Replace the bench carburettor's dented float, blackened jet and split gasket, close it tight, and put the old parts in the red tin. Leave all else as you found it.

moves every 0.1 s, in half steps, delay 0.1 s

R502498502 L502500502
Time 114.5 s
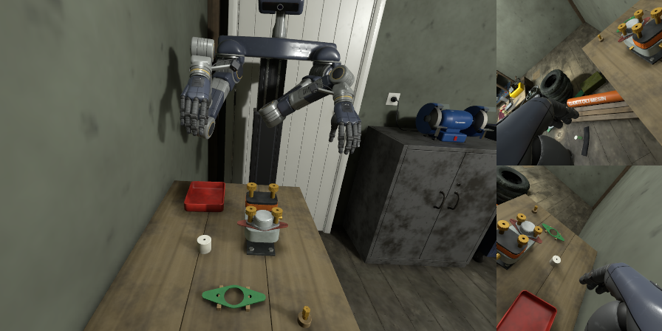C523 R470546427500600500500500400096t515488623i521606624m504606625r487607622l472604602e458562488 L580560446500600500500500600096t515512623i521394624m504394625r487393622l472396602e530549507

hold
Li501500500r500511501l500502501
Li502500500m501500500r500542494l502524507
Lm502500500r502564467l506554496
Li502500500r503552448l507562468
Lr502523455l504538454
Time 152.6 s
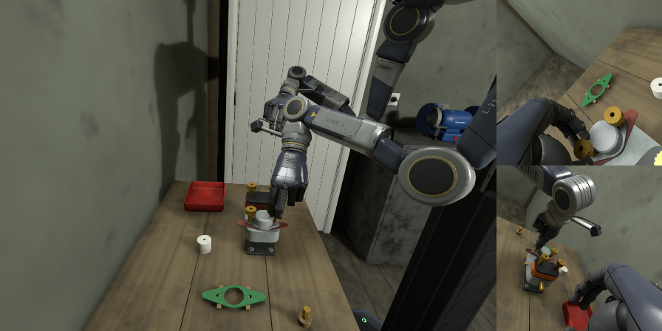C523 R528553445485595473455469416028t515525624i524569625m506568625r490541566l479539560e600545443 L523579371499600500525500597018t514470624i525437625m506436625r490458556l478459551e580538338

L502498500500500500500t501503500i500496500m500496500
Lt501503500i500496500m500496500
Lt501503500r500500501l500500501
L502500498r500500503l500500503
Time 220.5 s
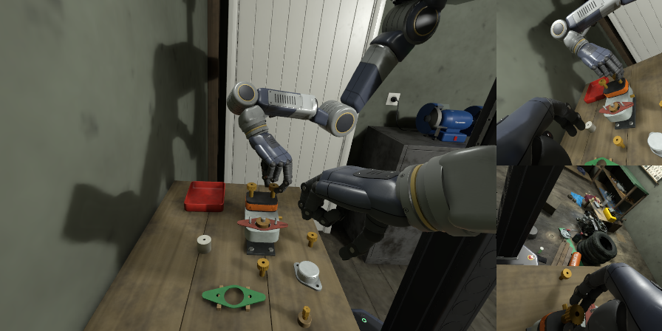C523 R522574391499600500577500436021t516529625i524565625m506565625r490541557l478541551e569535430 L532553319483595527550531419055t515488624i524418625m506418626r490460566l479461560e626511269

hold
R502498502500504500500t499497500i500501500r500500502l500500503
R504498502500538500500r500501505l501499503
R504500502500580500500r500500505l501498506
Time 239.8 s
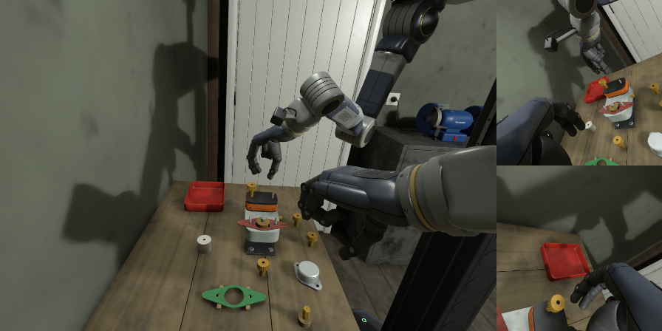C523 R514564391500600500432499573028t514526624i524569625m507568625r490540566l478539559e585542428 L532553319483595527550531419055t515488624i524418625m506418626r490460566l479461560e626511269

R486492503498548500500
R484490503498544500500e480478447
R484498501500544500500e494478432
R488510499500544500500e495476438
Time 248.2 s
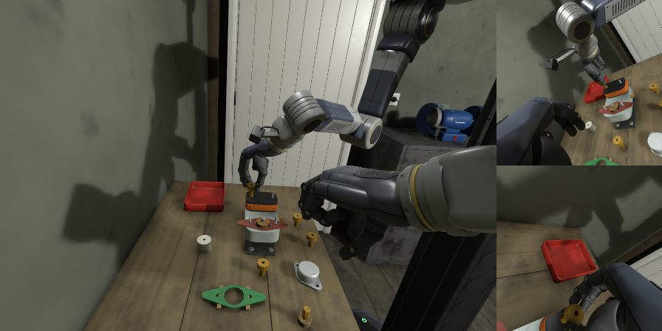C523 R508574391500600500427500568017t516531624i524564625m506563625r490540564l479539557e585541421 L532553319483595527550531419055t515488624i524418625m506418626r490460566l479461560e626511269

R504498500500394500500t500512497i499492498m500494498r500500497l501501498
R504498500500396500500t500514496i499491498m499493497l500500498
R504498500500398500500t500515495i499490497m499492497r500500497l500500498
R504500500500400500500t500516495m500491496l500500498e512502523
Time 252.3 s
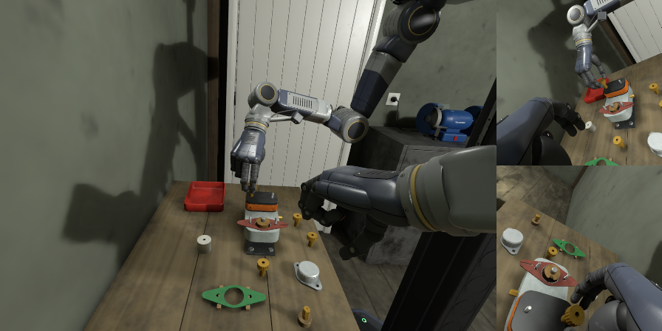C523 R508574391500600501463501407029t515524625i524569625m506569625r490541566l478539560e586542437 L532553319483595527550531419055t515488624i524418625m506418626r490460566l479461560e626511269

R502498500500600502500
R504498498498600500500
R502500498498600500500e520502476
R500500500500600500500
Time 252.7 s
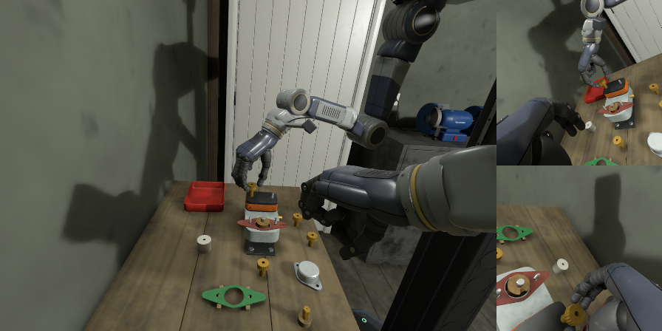C523 R508574391500600500409500459029t515524625i524569625m506569625r490541566l478539560e598545435 L532553319483595527550531419055t515488624i524418625m506418626r490460566l479461560e626511269

R502500500500602500500e477496464
R500500500500604500500
R502500498500604500500
R502498500502606500500
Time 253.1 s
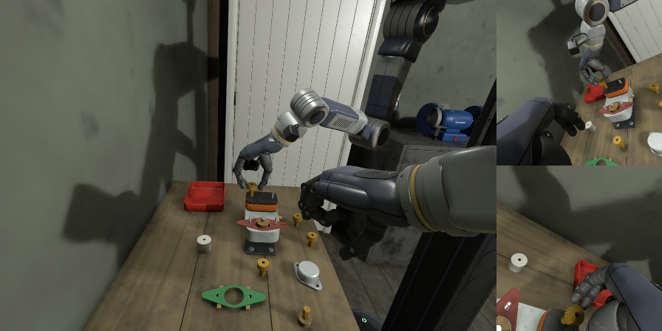C523 R508574391500600499406500533029t515524625i524569625m506569625r490541566l478539560e595544428 L532553319483595527550531419055t515488624i524418625m506418626r490460566l479461560e626511269

R502498500502606498500
R502498500500598498500t500506500i500495500m500496500
R502498502500580498500
R502498502500558498500i500495500m500496500
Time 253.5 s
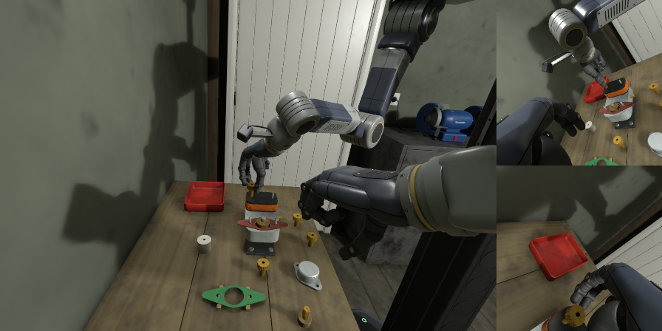C523 R508574391499600500456500590027t515525625i524568625m506568625r490541566l478539560e582538414 L532553319483595527550531419055t515488624i524418625m506418626r490460566l479461560e626511269

R502498502500530500500t500505500i500495500m500501500
R504498502500504500500t501505498i499498499m500498499r500500499l501500499
R504498502500474500500t501511497i499495499m500494498r500500497l501501498
R502500502500448500500t501511496i499495498l501501497
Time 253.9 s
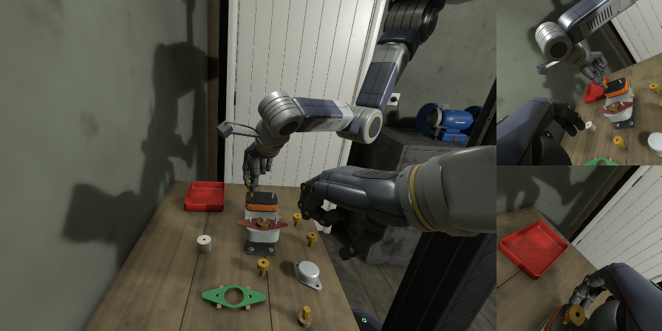C523 R508574391500600500480500598020t515530625i524564626m506566625r490541566l478539560e577534409 L532553319483595527550531419055t515488624i524418625m506418626r490460566l479461560e626511269

R502500504500422500500t500511497i499493498r500500497
R502498504500402500500r500500497l501500498
R502498504500396500500r500500497l500500498
R502498502500396500500t500514496i499493498m500494498r500500497l500500498
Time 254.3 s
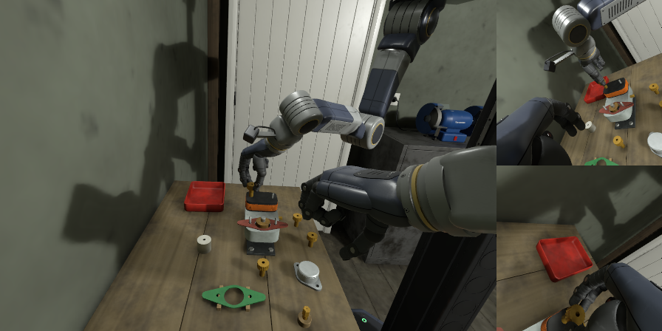C523 R508574391500600500432500573018t515531624i524564625m506564625r490541563l479540557e586541420 L532553319483595527550531419055t515488624i524418625m506418626r490460566l479461560e626511269

R502498502500396500500t500515496i499492498r500500497l500500498
R502498504498396500500t501516495m500493498l500501498
R502498504498398502500r500501497l500501498
R502498502500400502500l500501498e508500525
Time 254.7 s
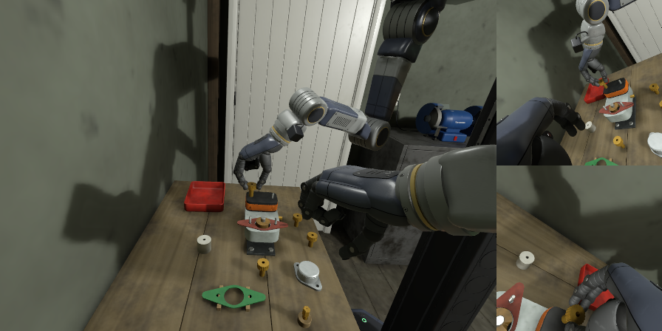C523 R508574391501600500400501504017t515531624i524563625m506564625r490541559l479540554e598545431 L532553319483595527550531419055t515488624i524418625m506418626r490460566l479461560e626511269

R500500502500400502500r500501498l500501498e480498528
R500500502500400500500
R500500502500398500500
R500500502500396500500r500501499e423480518
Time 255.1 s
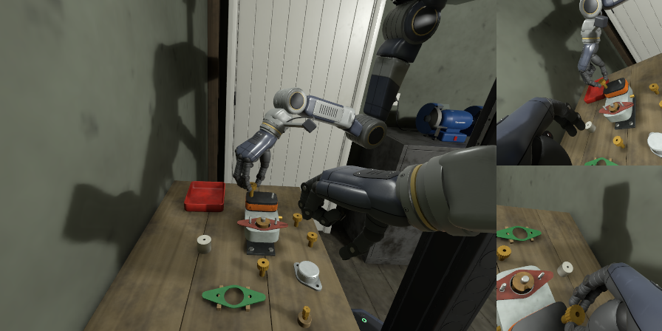C523 R508574391500600501424500435017t515531624i524563625m506564625r490542557l478541551e595545436 L532553319483595527550531419055t515488624i524418625m506418626r490460566l479461560e626511269

R500500502500394500500
R500500502500394498500
R502500500500394498500
R502500500500394500500
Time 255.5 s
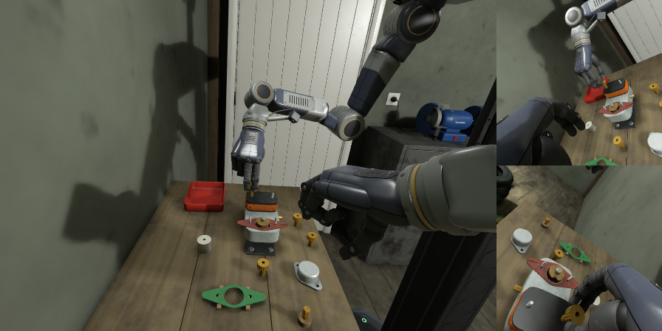C523 R508574391499600500493500400017t516531624i524563625m506563625r490542556l478541551e577539439 L532553319483595527550531419055t515488624i524418625m506418626r490460566l479461560e626510269

R502498500500394500500
R502500500502394498500
R502500500502394498500t499516495
R502498500502402500500t499512496i499494498m500495498
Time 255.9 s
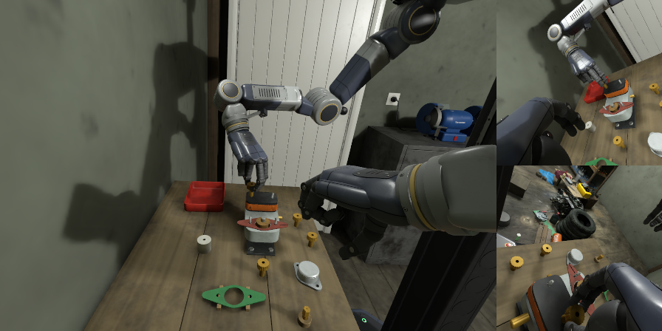C523 R508574392499600500566500425017t516531624i524563625m506564625r490542556l478541551e557526437 L532553319483595527550531419055t515488624i524418625m506418626r490460566l479461560e626511269

R502498500502438500500t500504499i500498499m500498499
R504498500502474500500t500499500i500501500m500501500
R504498500500492500500t500497500i500502500m500502500
Rt500497500i500503500m500503500
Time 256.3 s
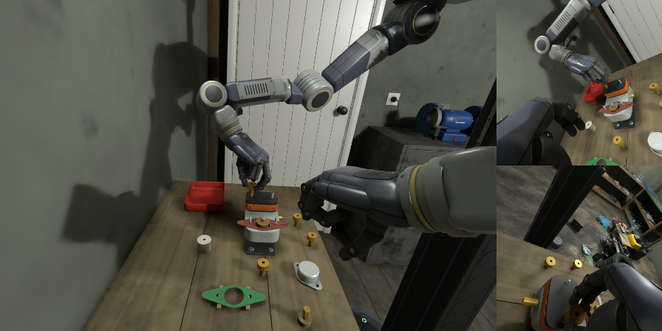C523 R508574391500600500593500464019t516530624i525564625m507565625r490542556l478541551e548517431 L532553319483595527550531419055t515488624i524418625m506418626r490460566l479461560e626511269

Rt500496500i500504500m500504500
hold
Rt499498500r500500503l500499501
Rr500499504l501498505
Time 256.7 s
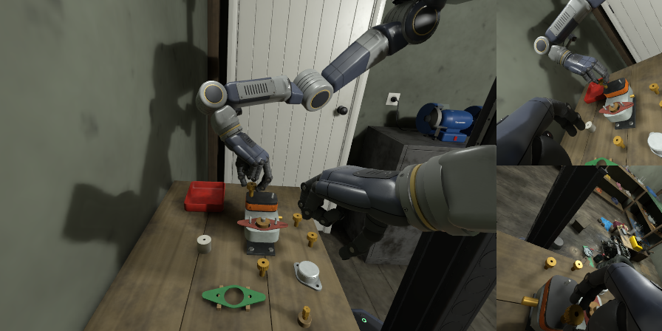C523 R508574391500600500593500464027t516526624i524568625m506568625r490542556l478541551e548516430 L532553319483595527550531419055t515488624i524418625m506418626r490460566l479461560e626510269

Ri499500500r500500505l500499504
R504500504r500499504l500499503
Rr500500503l500500502
hold
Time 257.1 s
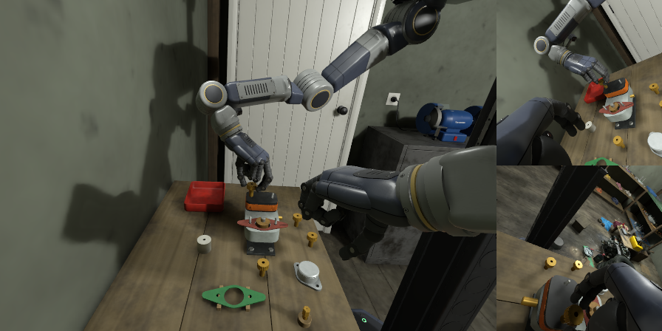C523 R508574391500600500593500464028t515525624i524569625m506569625r490542561l478540555e548517430 L532553319483595527550531419055t515488624i524418625m506418626r490460566l479461560e626510269

R502498502r500500502l501500502
hold
R502498502500524500500r500500502l500500502
R504498502500566500500r500499501l500500502
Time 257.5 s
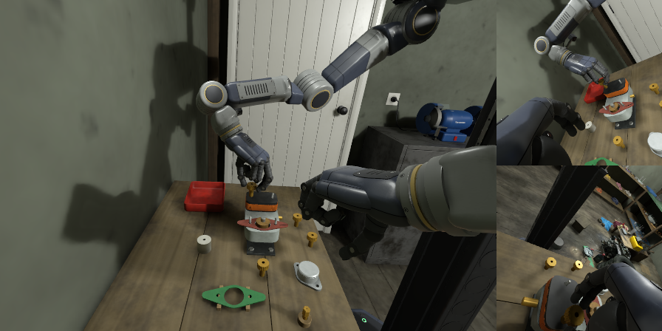C523 R508574391500600500593500463028t515525624i523569625m506569625r490541564l479539558e548517430 L532553319483595527550531419055t515488624i524418625m506418626r490460566l479461560e626510269

R504500504500594500500r500499501
R504500506498604500500r500499501
R504498504498604500500
R504498502500604500500
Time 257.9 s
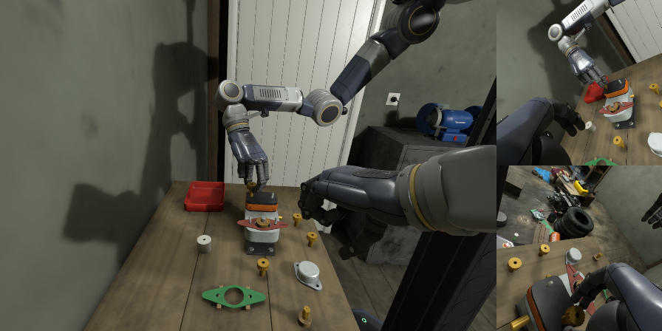C523 R508574391500600500547500412028t515525624i523569625m506569625r490540565l478539559e561529438 L532553319483595527550531419055t515488624i524418625m506418626r490460566l479461560e626510269

R502498500500604500500
R502498500500604500500
R502498502500604500500
R504498502500604500500
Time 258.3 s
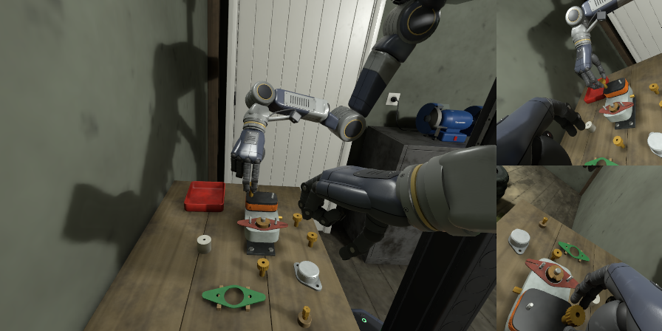C523 R508574391500600501470501405028t515525624i523569625m506569625r490540566l479539559e581541439 L532553319483595527550531419055t515488624i524418625m506418626r490460566l479461560e626510269

R504498500500602500500
R502498500500600502500
R502500498500598502500e537506483
R502500498498598500500e518502474
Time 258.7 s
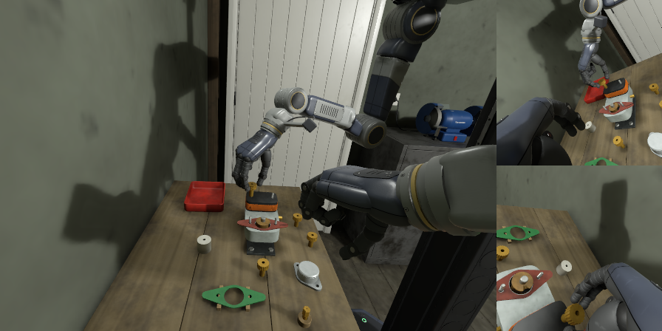C523 R508574392500600500412500452028t515525624i523569625m506569625r490540566l479539559e597545436 L532553319483595527550531419055t515488624i524418625m506418626r490460566l479461560e626510269

R502500498500600500500e497500468
R502500498500602500500
R502500498500604500500
R500498500500606500500
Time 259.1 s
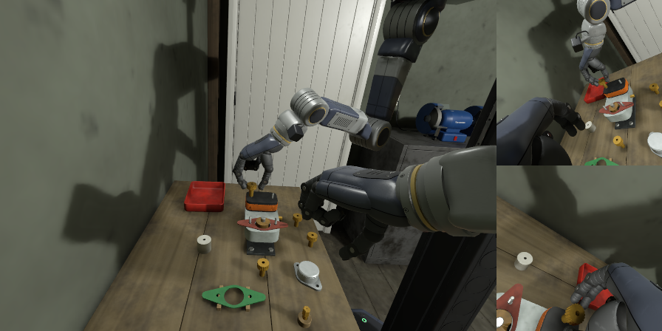C523 R508574391500600499403500526028t515525624i523569625m506569625r490540566l479539559e597545430 L532553319483595527550531419055t515488624i524418625m506418626r490460566l479461560e626511269

R500498500502606498500
R502498500502606498500
R504498500500596498500t500505500i500495500m500495500
R504498500500578500500
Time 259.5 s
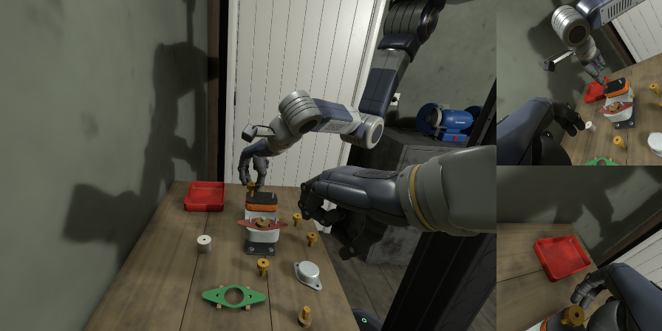C523 R508574391499600500450500587028t515525624i523569625m506569625r490540566l479539559e584540418 L532553319483595527550531419055t515488624i524418625m506418626r490460566l479461560e626511269

R502498500500554500500i500495500m500495500
R502498502500528498500t500504500i500499500
R504498502500502498500t500504499i500497499m500497499
R504498502500472500500t501510497i499494498m499494497r500500497l500500498
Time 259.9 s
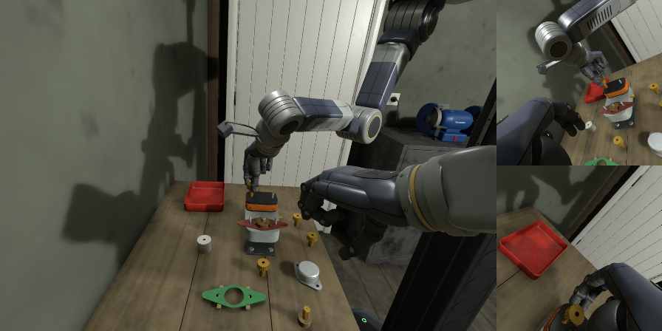C523 R508574391500600500481500598020t515529625i524565626m507565626r490540566l479539559e577534409 L532553319483595527550531419055t515488624i524418625m506418626r490460566l479461560e626511269

R502500502500444500500t501516495i499490497m499491496l501500497
R502498502500418500500
R504498502500402500500r500500497l501501498
R504498502500396500500l500500498
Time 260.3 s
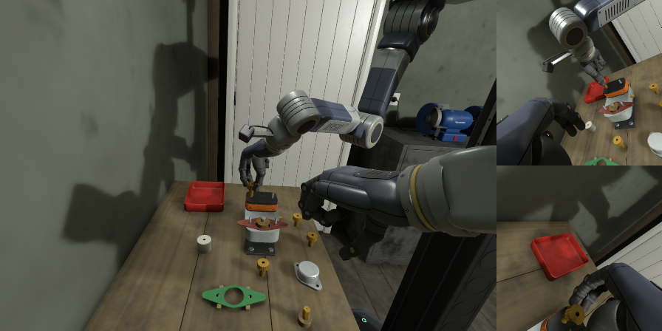C523 R508574391500600500438500578017t516531624i524564625m506564625r490540563l479539557e583539417 L532553319483595527550531419055t515488624i524418625m506418626r490460566l479461560e626511269

R502498502500396500500r500500497l500500498
R502498502500396500500r500500497l500500498
R504498502498396502500
R502498502498398502500i498491497r499501497l500501498
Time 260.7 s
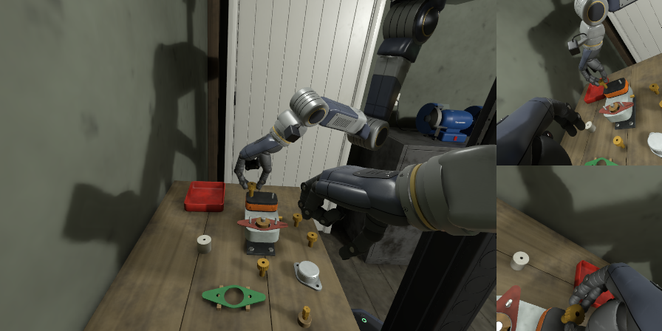C523 R508574391501600501401501512017t516531624i524564625m506564625r491540559l479540554e596545429 L532553319483595527550531419055t515488624i524418625m506418626r490460566l479461560e626511269

R502498502500400500500e502500524
R502498502500400500500
R502500502500400500500t501515495r500501499l500501498e461494515
R502498502500398500500
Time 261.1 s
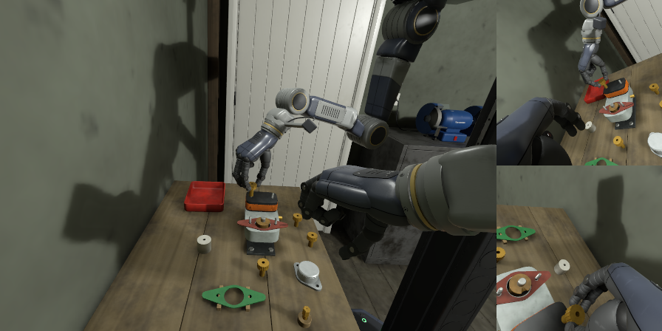C523 R508574391500600501420501441017t515531624i524564625m505564625r490541557l478541552e598545435 L532553319483595527550531419055t515488624i524418625m506418626r490460566l479461560e626510269

R502498502498396500500
R502498502498394500500r500502499
R502498500500394500500
R502498500500394500500
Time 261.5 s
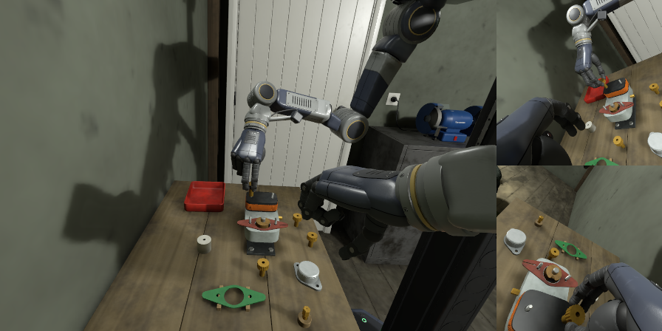C523 R508574391500600501485501401017t515531624i524563625m505563625r490543556l478542551e583541437 L532553319483595527550531419055t515488624i524418625m506418626r490460566l479461560e626511269

R502498500498396500500
R502498500500396500500
R502498500500396500500
R502498500500396500500
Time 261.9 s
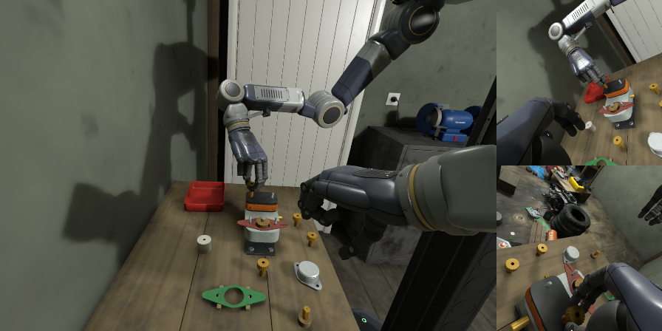C523 R508574391500600501560501420017t515530624i524563625m505563624r490543556l478542551e562530437 L532553319483595527550531419055t515488624i524418625m506418626r490460566l479461560e626511269

R502498500500406500500t501511497i499494499m500496499
R504498500500442500500t500503500i500498500m500499500
R504498500498478500500t500499500i500501500m500501500
Rt499498500i500502500m500502500
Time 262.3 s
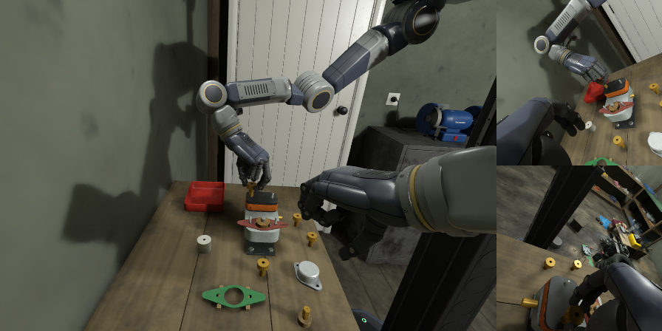C523 R508574391500600500593500464019t516529625i524564625m506563625r490543556l478542551e549517430 L532553319483595527550531419055t515488624i524418625m506418626r490460566l479461560e626510269

Rt499498500i500504500m500504500
Ri500503500
hold
hold
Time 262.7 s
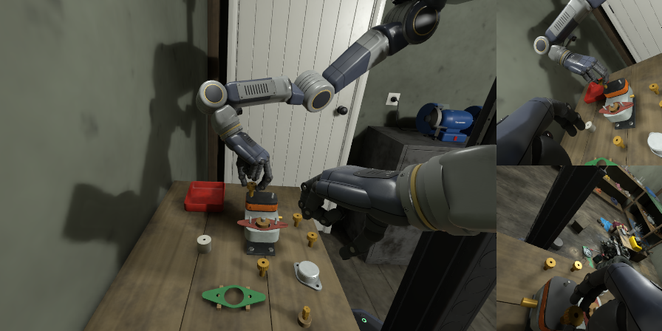C523 R508574391500600500593500464025t515526625i524567625m506567625r490543556l478542551e549517429 L532553319483595527550531419055t515488624i524418625m506418626r490460566l479461560e626510269

R502500504500506500500
R502500504500544500500
R504500504500584502500
R504500504500600502500t500499500r500499502l500499501
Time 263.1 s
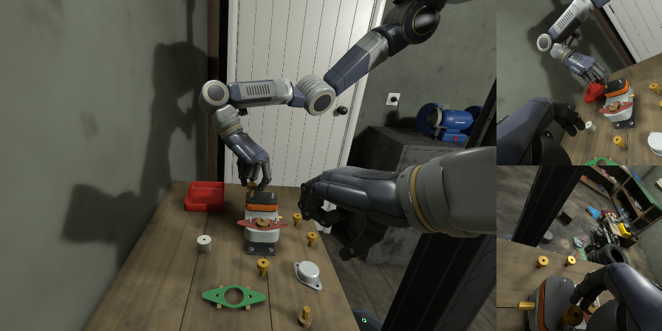C523 R508574391500600500583500444026t515526625i524567625m506567625r490543556l478542551e551520431 L532553319484595527550531419055t515488624i524418625m506418626r490460566l479461560e626510269

R504498504500604500500m500501500
R502498504498604500500l500499501
R502498502500604500500i500501500r500497504l501499505
R502498502500604500500m501501500r500498506l501499504
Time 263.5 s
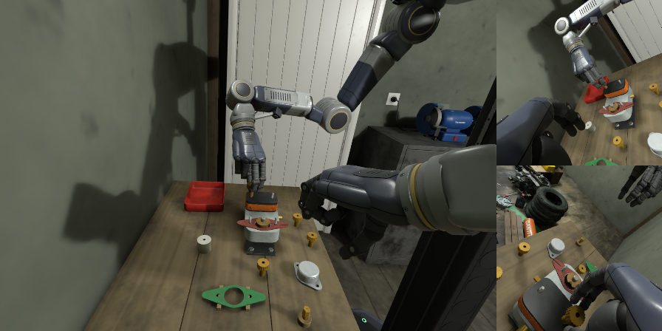C523 R508574392500600500520500402027t515526625i524567625m506568625r490542558l478541552e568535438 L532553319483595527550531419055t515488624i524418625m506418626r490460566l479461560e626510269

R504498502500604500500t500499500r500499506
R504498500498604500500r500500504l500500502
R502498500498604500500
R502500500500602500500r500500502l500500502
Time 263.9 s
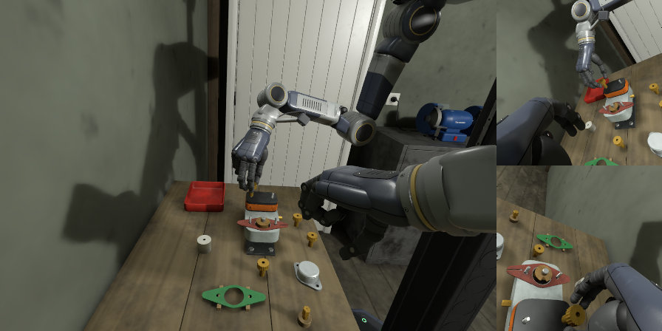C523 R508574391500600500444500417028t515525625i524568625m506569625r490540564l478540556e589543436 L532553319483595527550531419055t515488624i524418625m506418626r490460566l479461560e626510269

R502500500500600500500
R502498498500598502500l500500502e528504480
R502498498500598500500e509500467
R504500498500600500500
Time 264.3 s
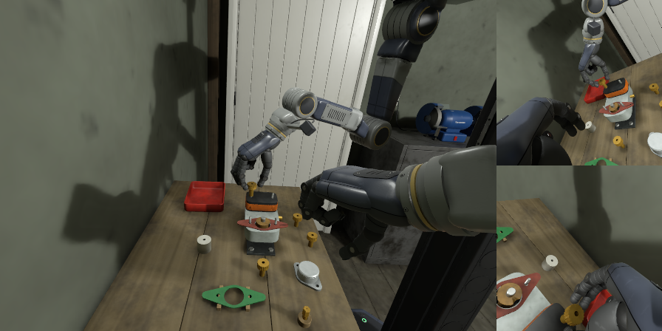C523 R508574391500600500402500478028t515525625i524568625m507569625r490540566l478540558e599545434 L532553319483595527550531419055t515488624i524418625m506418626r490460566l479461560e626511269

R502500498500604500500l501499501
R502500500500606500500
R500500500500606498500
R500500500502604498500
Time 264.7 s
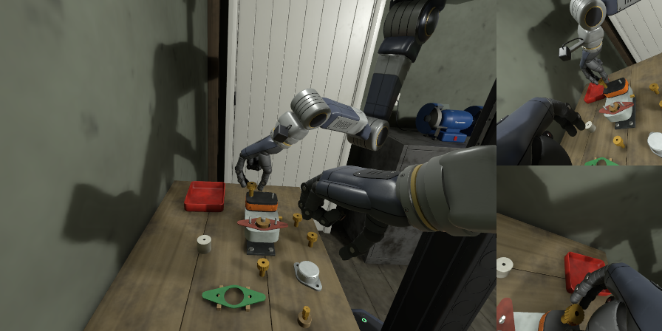C523 R508574391499600499415500553028t515525625i524568625m507569625r490540566l479539560e594544426 L532553319483595527550531419055t515488624i524418625m506418626r490460566l479461560e626510269

R502498498502602498500t500504500i500498500m500498500
R504496500500588500500t500506500i500495500m500496500
R504498500500568500500m500496500
R504498502500542498500t500505500i500495500m500496500
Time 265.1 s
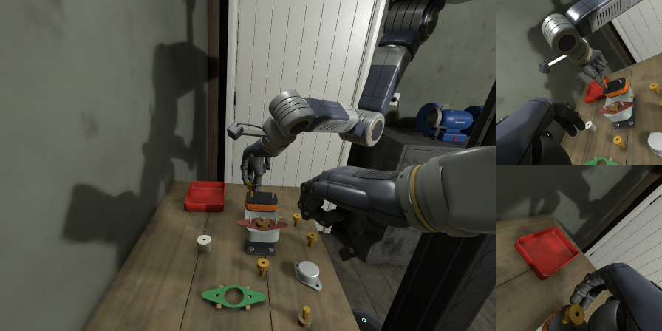C523 R508574391499600500470500595022t515529625i524566625m507566625r490540566l479539560e581537412 L532553319483595527550531419055t515488624i524418625m506418626r490460566l479461560e626510269

Rt500501500i500499500m499500500
R504500502500486500500t501507498i499496499m500497499r500500499l500500499
R502500502500458500500t502513496i498493498m500495498r500500497l500500498
R502500504500428500500t502518494i498490497m500492497l501500497e546534542
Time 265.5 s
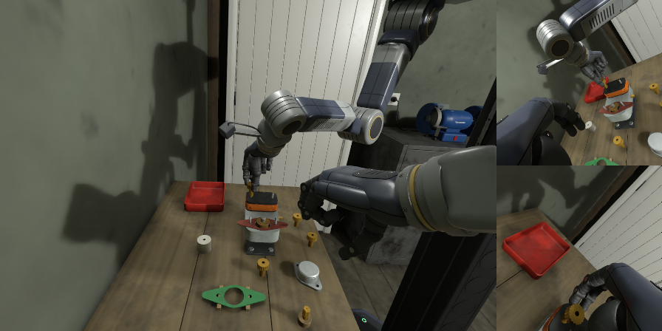C523 R508574391500600500473500596019t515531625i524565626m506565625r490540565l479539559e578534409 L532553319484595527550531419055t515488624i524418625m506418626r490460566l479461560e626510269

R502498504500404500500t501515495i498491497m500494497r500500497
R502498504500392500500t500511497i499492498m500495499r500500497l501501497
R502498502500390500500t500512497r500500497
R502498502500392500500t500514496i499491498m500494499r500500497l500500498
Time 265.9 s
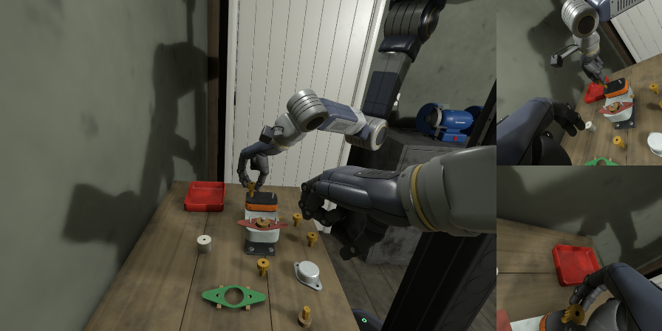C523 R508574391501600500416500554018t516531624i524564626m506564625r490540562l479539556e590542421 L532553319483595527550531419055t515488624i524418625m506418626r490460566l479461560e626511269

R502498502500394500500t500516495i498490497m500493497r500500497l500500498
R502498502500396502500t500517494l500500498e529506538
R502498502498398502500r500501498l500501498e507502534
R502498502498398500500r499501498e482498530
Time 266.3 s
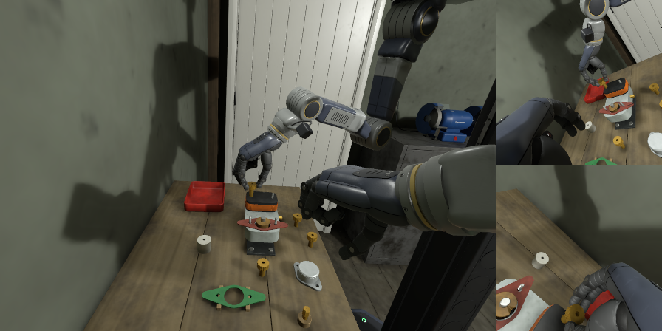C523 R508574391500600500402500478017t515532624i524564626m506564625r491540559l479540553e599545432 L532553319483595527550531419055t515488624i524418625m506418626r490460566l479461560e626511269

R502498502500396500500l500501499e460494525
R502498502500394500500
R502500500500390500500i499491497r500501499l500501499
R502498500498388500500
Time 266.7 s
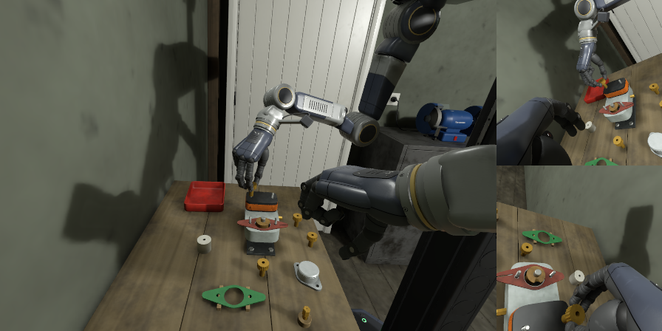C523 R508574392500600501446501416017t515531624i523564625m506564625r490541557l479541552e592544437 L532553319483595527550531419055t515488624i524418625m506418626r490460566l479461560e626510269

R502498500498388500500
R502498500500390500500r500502499
R502498500500390500500
R504498500500390500500
